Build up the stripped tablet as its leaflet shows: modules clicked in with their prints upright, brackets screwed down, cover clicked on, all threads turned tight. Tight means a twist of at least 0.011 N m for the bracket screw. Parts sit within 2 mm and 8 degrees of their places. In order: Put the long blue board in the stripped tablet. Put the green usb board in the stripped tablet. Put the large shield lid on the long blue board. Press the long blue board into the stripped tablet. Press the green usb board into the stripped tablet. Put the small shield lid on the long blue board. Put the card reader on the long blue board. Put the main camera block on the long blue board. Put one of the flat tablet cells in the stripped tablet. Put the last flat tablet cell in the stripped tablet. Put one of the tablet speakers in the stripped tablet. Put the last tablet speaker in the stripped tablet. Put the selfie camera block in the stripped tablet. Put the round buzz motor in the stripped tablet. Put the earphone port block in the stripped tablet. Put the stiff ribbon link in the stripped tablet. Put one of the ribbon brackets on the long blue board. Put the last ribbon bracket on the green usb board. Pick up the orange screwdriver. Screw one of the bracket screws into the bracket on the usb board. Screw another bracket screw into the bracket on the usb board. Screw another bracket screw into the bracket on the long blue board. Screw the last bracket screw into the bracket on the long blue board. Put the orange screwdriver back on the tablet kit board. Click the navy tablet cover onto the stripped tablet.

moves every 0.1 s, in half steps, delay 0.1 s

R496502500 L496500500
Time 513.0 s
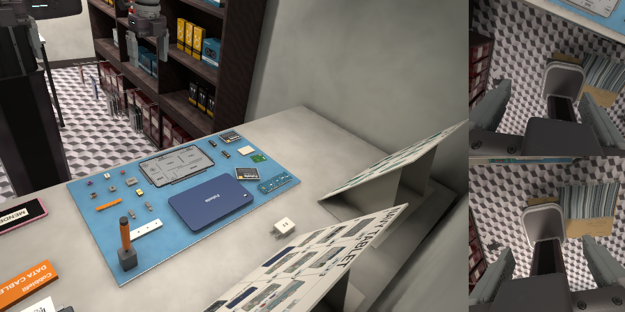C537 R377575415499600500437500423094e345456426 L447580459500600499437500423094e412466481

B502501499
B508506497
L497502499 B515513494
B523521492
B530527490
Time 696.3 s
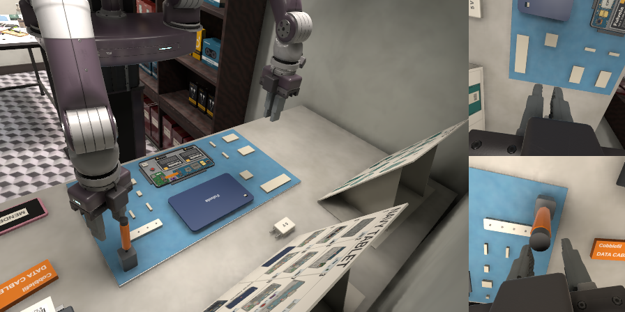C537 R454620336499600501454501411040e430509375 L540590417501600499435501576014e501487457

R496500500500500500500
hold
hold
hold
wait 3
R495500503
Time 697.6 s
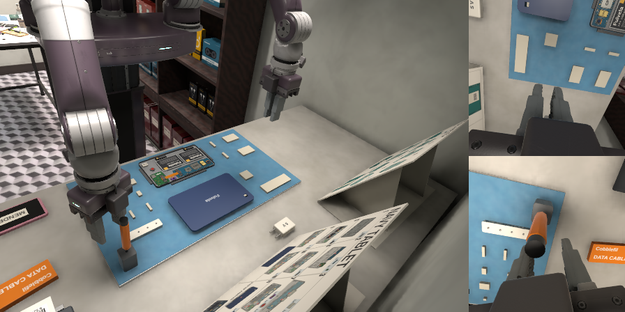C537 R455621334499600501454500411040e430510374 L540590418501600499435501576014e501487457

R531510485
R526510488499500503500
R517506489
R512504492
R508502495
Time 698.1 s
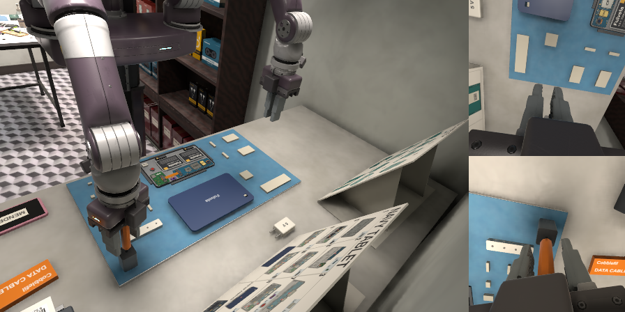C537 R463623330496600501454499411040e434518374 L540590418501600499435501576014e501487457

R503500498
hold
hold
R495500503499500498469
hold
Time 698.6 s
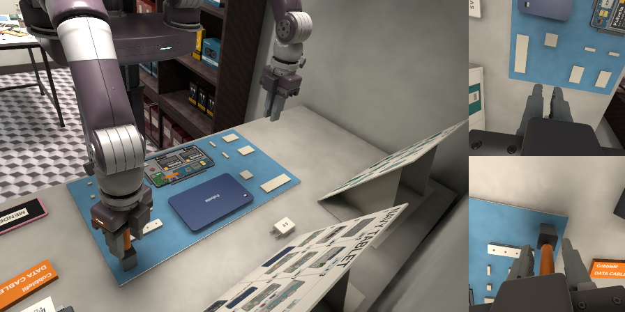C537 R464623329497600500454499411040e435520374 L540590418500600499435501576014e501487457

R497500502
hold
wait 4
R497498502
R497482502
R497464502
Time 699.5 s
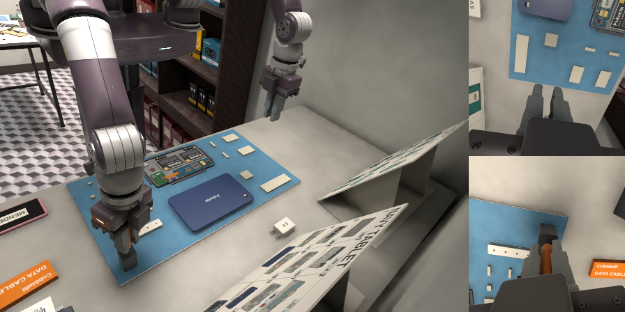C537 R464623329497600500454499411016e435520374 L540590418501600499435501576014e501487457

R497452502
R497450502
R497460502
R497476502
R497490499
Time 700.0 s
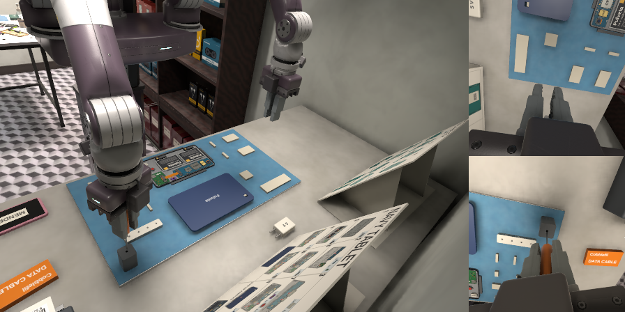C537 R465611330497600500454499411016e434511376 L540590418500600499435501576014e501487457

R496498500
hold
hold
hold
R490498518
R486498538
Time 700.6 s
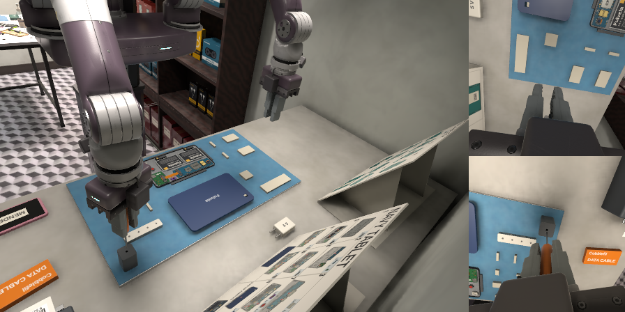C537 R465610330497600500454499411016e434510376 L540590418501600499435501576014e501487457

R481504555502500499500
R478516562502500496500
R480526551
R486534533
R494530516
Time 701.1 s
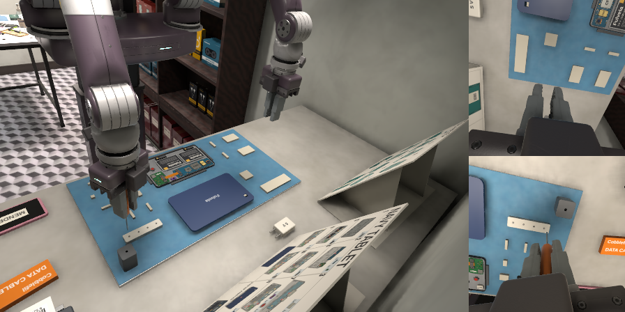C537 R461614343499600500454500411016e433503380 L540590418500600499435501576014e501487457

R496522505
R497510502
R497502502499500498500
hold
R496500500
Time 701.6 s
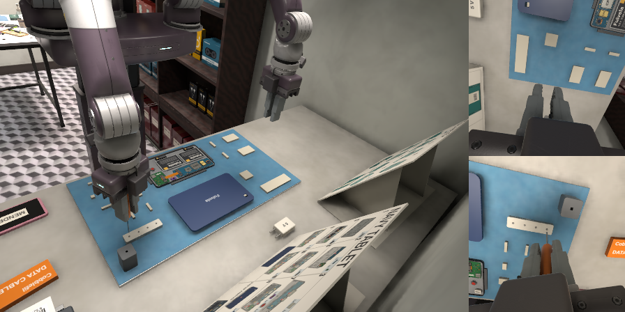C537 R460618344499600500454500411016e434505380 L540590418501600499435501576014e501487457

hold
hold
hold
hold
R497506502
R497512502
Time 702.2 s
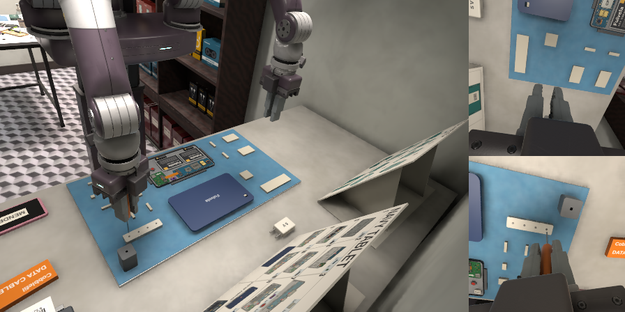C537 R460618344499600500454500411016e434505380 L540590418501600499435501576014e501487457

R496512500
R496510500
R496510500
R497508502
R497504502
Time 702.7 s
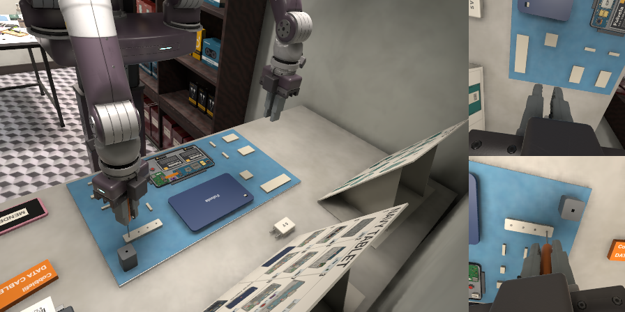C537 R460621344499600500454500411016e435508379 L540590418501600499435501576014e501487457

hold
hold
R496502500
R496498500
hold
hold
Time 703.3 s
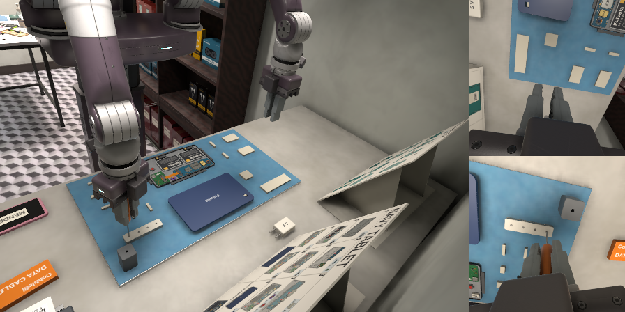C537 R460621344499600500454500411016e435508379 L540591418500600499435501576014e501487457

hold
R497498502
hold
R497498502
hold
